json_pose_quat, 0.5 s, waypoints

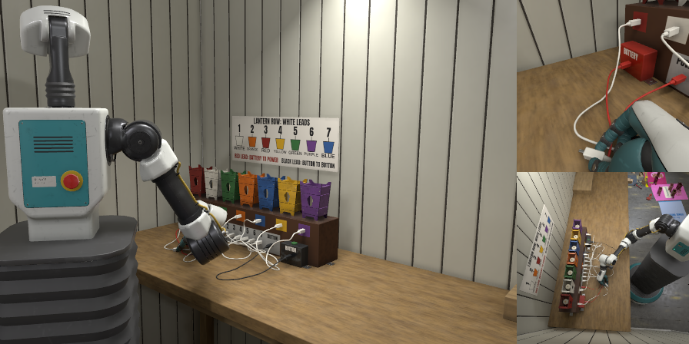R 483 -275 14, 9 63 -77, 99 -13 0, 1, tips 16 34 124, 16 56 125, 7 44 71, -10 40 63, -21 40 57. Base. Camera -1166 -266 530, 97 -18 -14, -18 -98 0
{"arm": {"position": [0.483, -0.275, 0.014], "rotation": [0.222, -0.707, -0.621, -0.256], "gripper": 0.001, "thumb": [0.016, 0.034, 0.124], "index": [0.016, 0.056, 0.125], "middle": [0.007, 0.044, 0.071], "ring": [-0.010, 0.040, 0.063], "little": [-0.021, 0.040, 0.057]}, "base": [0.000, 0.000, 0.000]}

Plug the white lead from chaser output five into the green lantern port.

{"arm": {"position": [0.482, -0.280, 0.054], "rotation": [0.218, -0.776, -0.529, -0.264], "gripper": 0.000, "thumb": [0.016, 0.045, 0.121], "index": [0.018, 0.045, 0.121], "middle": [0.007, 0.044, 0.065], "ring": [-0.010, 0.040, 0.059], "little": [-0.021, 0.040, 0.053]}}
